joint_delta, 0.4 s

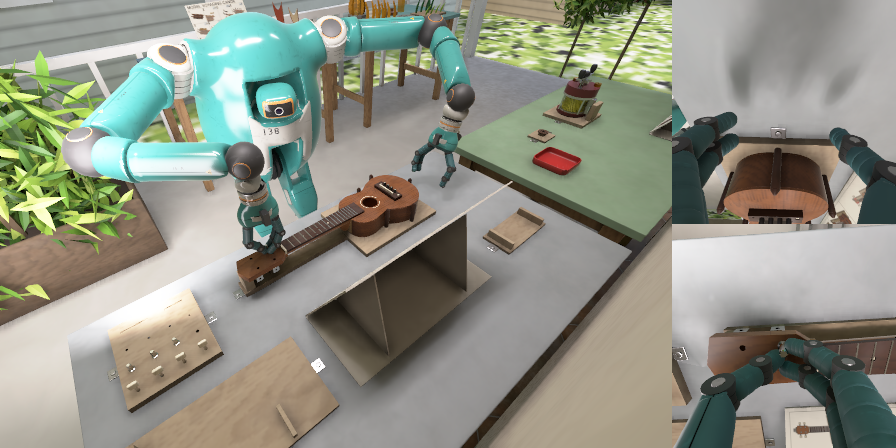R joints 71 61 -62 105 81 -88 -36, 453 -214 85, 1 0 -100, -7 100 0, 0, tips 0 -8 145, 12 9 147, -12 2 144. L joints 63 84 -69 101 -75 62 28, 427 344 57, 1 -28 -96, 100 5 -1, 89, tips 0 54 145, 12 -53 147, -12 -53 147. Torso joints 479. Base. Camera 995 -347 646, -63 38 -68, 54 84 -3

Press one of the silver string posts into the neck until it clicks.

R497500499501498502500500t500497500i500502500m500502500 L500499500500500500500499t500500500i500500500m500500500 B500500500
